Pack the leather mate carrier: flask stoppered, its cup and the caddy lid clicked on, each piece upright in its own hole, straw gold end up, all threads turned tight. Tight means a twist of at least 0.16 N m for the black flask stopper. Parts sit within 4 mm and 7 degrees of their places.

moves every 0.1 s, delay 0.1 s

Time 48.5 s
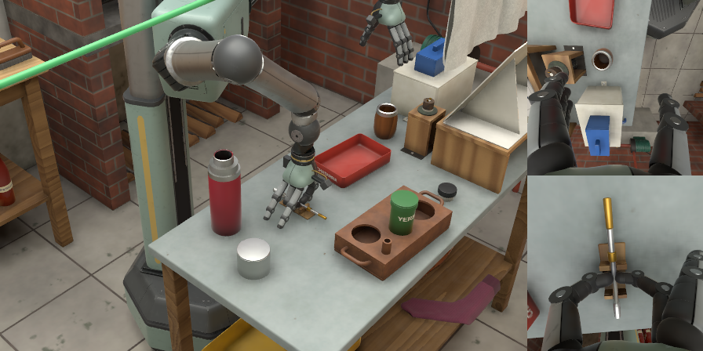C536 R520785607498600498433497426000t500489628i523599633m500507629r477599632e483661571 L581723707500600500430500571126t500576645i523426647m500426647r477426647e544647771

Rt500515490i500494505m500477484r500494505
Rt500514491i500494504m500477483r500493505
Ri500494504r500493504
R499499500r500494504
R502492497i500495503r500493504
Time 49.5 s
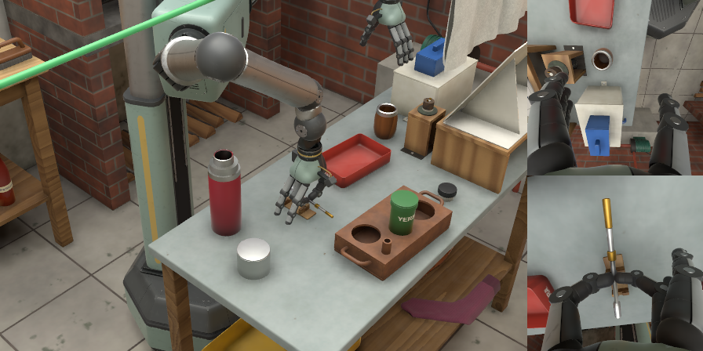C536 R527775599504600501420504440000t500490628i523585642m500506630r477582643e472659567 L581723707500600500430500571126t500576645i523426647m500426647r477426647e544647771

R518479476512542491500i500498501r500500499e461522481
R515481479513542492500e464524484
R514482481515542494500
R513482482518542494500i500498501r500497501
R511483484520540495500
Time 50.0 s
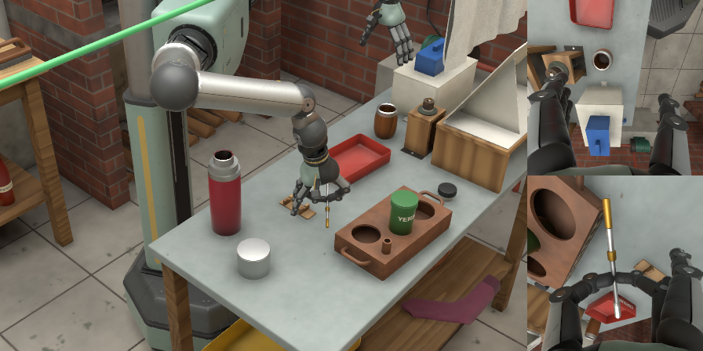C536 R538763585527595516406522525000t500490628i523582643m500506630r477581643e447674556 L581723707500600500430500571126t500576645i523426647m500426647r477426647e544647771

R511484485521539496500
R511484485523539497500
R510485486524538498500
R509486487526536499500
R509485488528535500500
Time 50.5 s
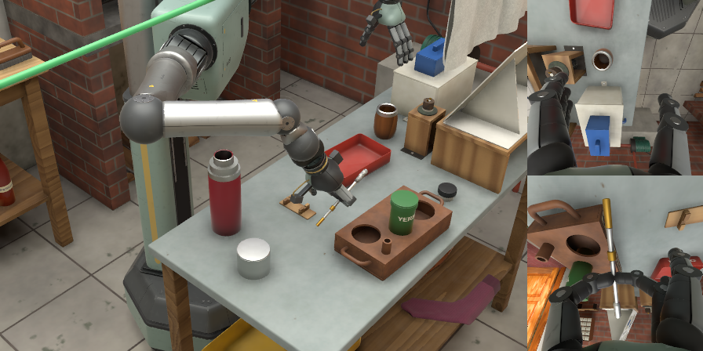C536 R544756578546585527445504583000t500490628i523581644m500506630r477578645e436687553 L581723707500600500430500571126t500576645i523426647m500426647r477426647e544647771

R509486487530534501500
R509486488531533501500
R508487489532531502500
R508487489534530503500
R508487489535528503500
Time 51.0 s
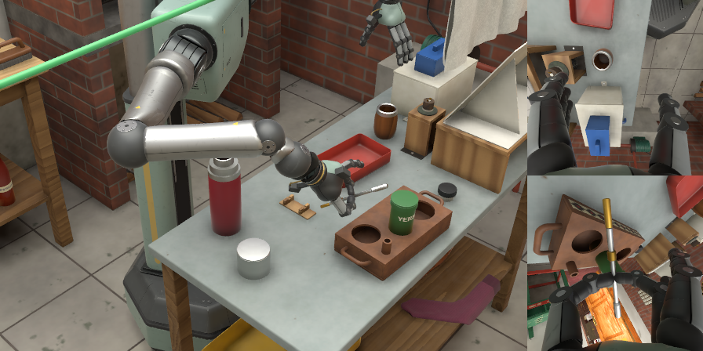C536 R550748570566566536509445583000t500490628i523581644m500506630r477578645e427705554 L581723707500600500430500571126t500576645i523426647m500426647r477426647e544647771

R508488489536526504500e494516503
R508489489538524504500e495511502
R508490490539523505500e495511503
R508490489540521506500e498514503
R508490489541518506500e501516503
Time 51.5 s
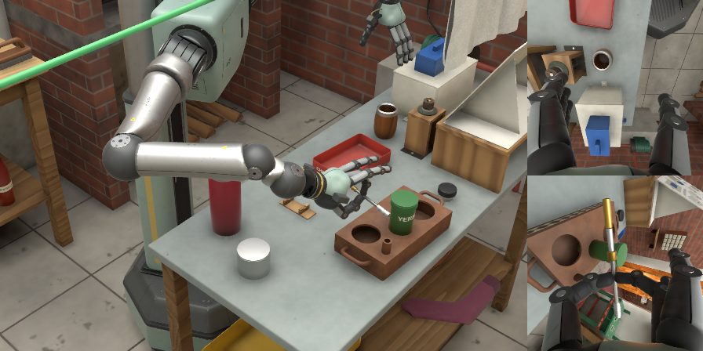C536 R555742563579545542542411516000t500490628i523581644m500506630r477578645e424713556 L581723707500600500430500571126t500576645i523426647m500426647r477426647e544647771

R508492489542516506500e504517502
R508493489542514507500e505519503
R509494489542512507500e509524504
R510495488543511507500e513529505
R511497488542508507500
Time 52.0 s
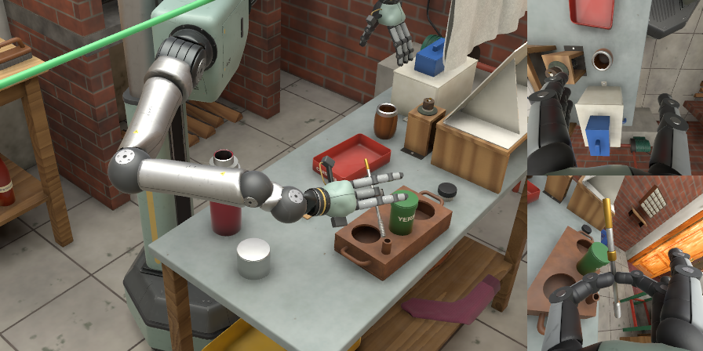C536 R560738557586523546548432445000t500490628i523581644m500506630r477578645e426722557 L581723707500600500430500571126t500576645i523426647m500426647r477426647e544647771

R511500487540505507500
R512501487535503506500
R511503488528502505500
R509503490517501503500
R506503493509501502500
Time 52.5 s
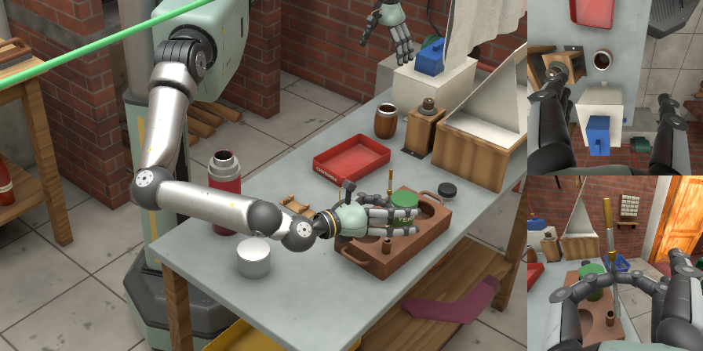C536 R567738549588502547547494412000t500490628i523581644m500506630r477578645e439736561 L581723707500600500430500571126t500576645i523426647m500426647r477426647e544647771

R503501496504501501500
R501501499502500500500
R500499500
hold
hold
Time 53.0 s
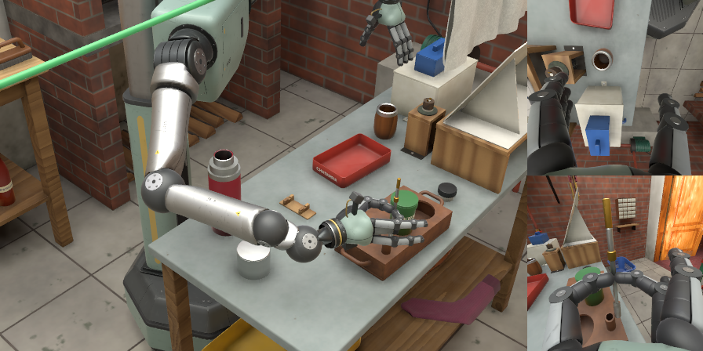C536 R569739547588500547547500412000t500490628i523581644m500506630r477578645e441737561 L581723707500600500430500571126t500576645i523426647m500426647r477426647e544647771

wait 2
R499499501
R499499502
R499500505t500514491i500499500m500477481
R498501509
R497502511501500499500
R498502512i500498501
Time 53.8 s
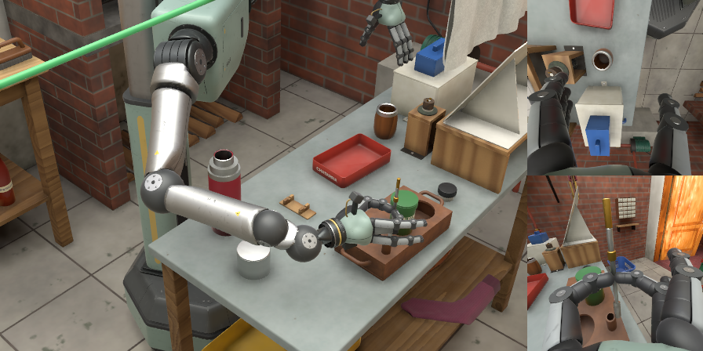C536 R569740549589500546546499411000t500490628i523580644m500506630r477578645e439739562 L581723707500600500430500571126t500576645i523426647m500426647r477426647e544647771

R498504509
R498504505
R499505503
R499505502
R499505502
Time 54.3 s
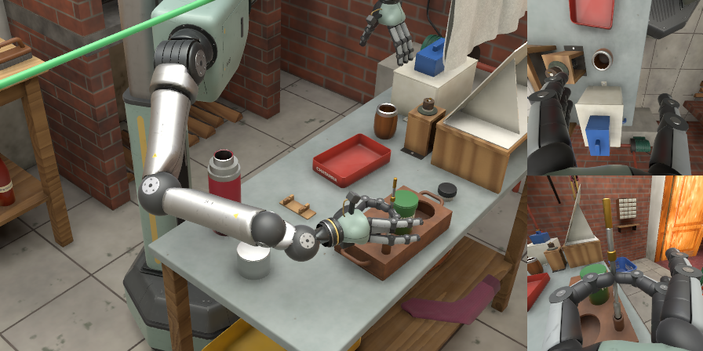C536 R569743551589499546546500411000t500490628i523578645m500506630r477578645e439741563 L581723707500600500430500571126t500576645i523426647m500426647r477426647e544647771

R499505502
hold
hold
hold
hold
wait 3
